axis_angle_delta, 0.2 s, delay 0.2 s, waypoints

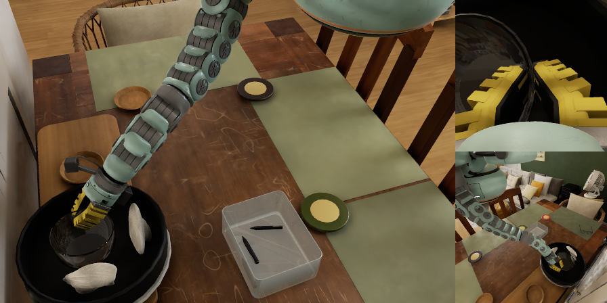R 384 525 90, 38 60 -70, 76 -64 -13, 1. Camera -146 904 871, 32 -63 -71, -89 -45 1

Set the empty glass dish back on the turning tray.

position: -0.1 0.0 0.0; rotation: 0.38 0.90 -0.21 0.3; gripper: 3.1
